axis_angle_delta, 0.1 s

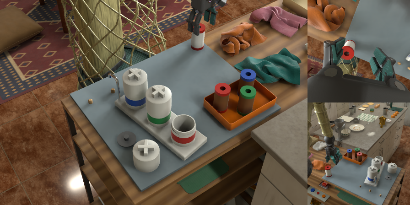R 609 -181 963, 0 0 -100, -17 -99 0, 80. Camera 1242 -1319 1940, -41 53 -74, 81 59 -2

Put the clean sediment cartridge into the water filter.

position: -2.7 2.7 -0.2; rotation: 0.66 0.75 0.00 0.4
